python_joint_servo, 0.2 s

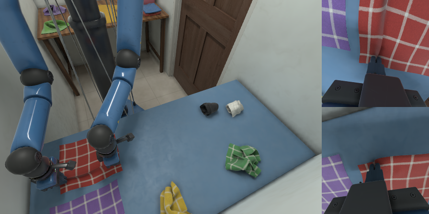R joints 3 14 78 0 -91 84, 525 -240 768, 2 0 -100, -100 -4 -2, 2. L joints -29 25 62 -1 -86 -58, 520 -30 769, 2 0 -100, -100 -5 -2, 2. Torso joints 699. Base. Camera 786 62 1444, -57 22 -79, 33 94 2
right.servo_j([0.055, 0.241, 1.359, 0.000, -1.582, 1.474])
right.gripper.move(0.002)
left.servo_j([-0.514, 0.429, 1.084, -0.010, -1.496, -1.009])
left.gripper.move(0.002)
torso.move(0.699)
base.move(0.000, 0.000, 0.000)

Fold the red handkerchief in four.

right.servo_j([0.062, 0.198, 1.486, 0.012, -1.623, 1.459])
right.gripper.move(0.000)
left.servo_j([-0.532, 0.371, 1.239, -0.033, -1.557, -0.984])
left.gripper.move(0.000)
